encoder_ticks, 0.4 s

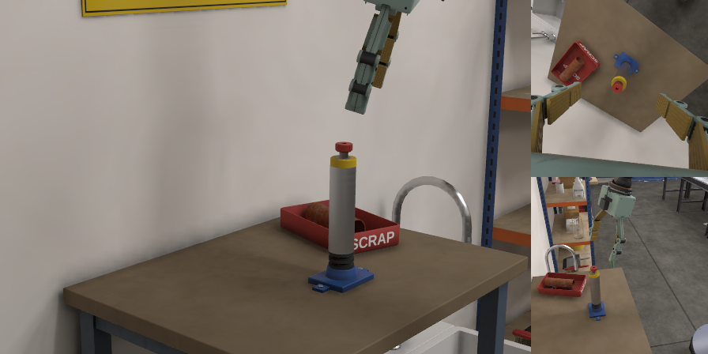R joints 0 27 106 0 30 154, 842 -2 354, 29 0 -96, -42 90 -13, 151. Torso joints 163. Camera -50 1234 577, 65 -72 -24, -74 -67 0
2049,2360,3252,2046,2386,3799,151,163

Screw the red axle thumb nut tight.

2049,2307,3358,2046,2236,3799,176,163
